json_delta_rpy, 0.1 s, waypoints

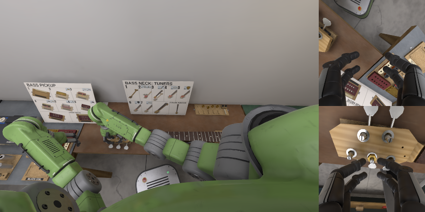R 377 181 77, -21 3 -98, -13 -99 0, 23, tips 18 -20 147, 18 20 146, -18 19 146, -18 -19 146. L 386 412 134, 0 0 -100, -39 92 0, 55, tips 19 36 147, 18 -36 147, -18 -36 147, -18 35 147. Base. Head -16 57. Camera 100 -17 786, 52 -15 -84, -28 -96 0

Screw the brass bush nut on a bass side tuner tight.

{"right": {"position": {"x": -1.0, "y": -2.9, "z": -4.3}, "rotation": {"roll": -0.1, "pitch": 0.0, "yaw": 14.9}, "grip": 0.18, "thumb": {"thumb_x": 0.0, "thumb_y": -0.1, "thumb_z": 0.0}, "index": {"index_x": 0.0, "index_y": -0.5, "index_z": -0.1}, "middle": {"middle_x": 0.0, "middle_y": -0.4, "middle_z": -0.6}, "ring": {"ring_x": 0.0, "ring_y": -0.3, "ring_z": -0.3}}, "left": {"position": {"x": -0.1, "y": -0.3, "z": 0.2}, "index": {"index_x": 0.0, "index_y": 0.4, "index_z": -0.4}, "middle": {"middle_x": 0.0, "middle_y": 1.0, "middle_z": -0.9}, "ring": {"ring_x": 0.0, "ring_y": -0.3, "ring_z": -0.9}}, "base": {"forward": 0.7, "left": -0.1, "turn_left": 0.0}}
